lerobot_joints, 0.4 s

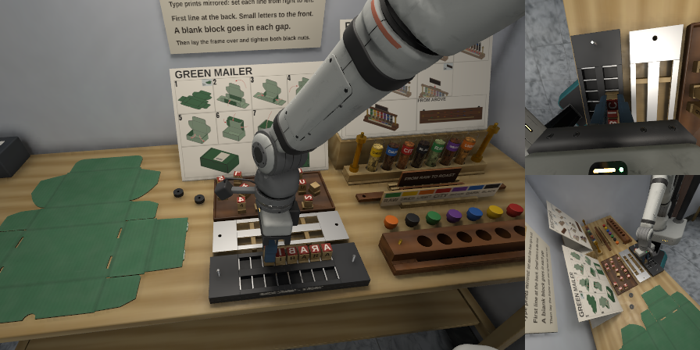R joints -1 21 122 12 39 115, 481 39 51, -4 13 -99, 83 -55 -11, 18. Torso joints 419. Base. Camera 226 261 521, 60 -49 -63, -64 -77 -1
{"j1.pos": -1.3, "j2.pos": 21.4, "j3.pos": 122.3, "j4.pos": 12.0, "j5.pos": 39.4, "j6.pos": 115.3, "grip.pos": 16, "t1.pos": 418.9, "forward.pos": 0.0, "left.pos": 0.0, "turn_left.pos": 0.0}

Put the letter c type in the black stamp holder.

{"j1.pos": -3.9, "j2.pos": 21.3, "j3.pos": 123.7, "j4.pos": 5.2, "j5.pos": 36.0, "j6.pos": 123.2, "grip.pos": 0, "t1.pos": 418.8, "forward.pos": -0.2, "left.pos": 0.0, "turn_left.pos": 0.0}
